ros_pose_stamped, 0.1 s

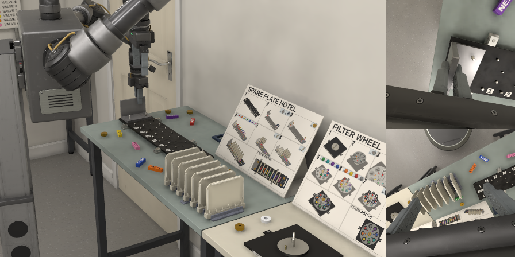R 313 -43 434, 0 0 -100, 0 100 0, 110. L 448 630 84, 0 0 -100, 24 -97 0, 10. Base. Camera -79 -1838 947, 28 89 -37, 95 -30 0
right_pose: {position: {x: 0.3134, y: -0.0430, z: 0.4342}, orientation: {x: 0.000, y: -1.000, z: 0.000, w: 0.000}}
right_gripper: {position: 0.1100}
left_pose: {position: {x: 0.4484, y: 0.6304, z: 0.0839}, orientation: {x: -0.993, y: -0.119, z: 0.000, w: 0.001}}
left_gripper: {position: 0.0098}
base: {forward: 0.0000, left: 0.0000, turn_left: 0.000}

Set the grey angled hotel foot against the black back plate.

right_pose: {position: {x: 0.3135, y: -0.0433, z: 0.4341}, orientation: {x: 0.000, y: -1.000, z: 0.000, w: 0.000}}
left_pose: {position: {x: 0.4483, y: 0.6299, z: 0.0847}, orientation: {x: -0.993, y: -0.119, z: 0.002, w: 0.000}}
left_gripper: {position: 0.0358}
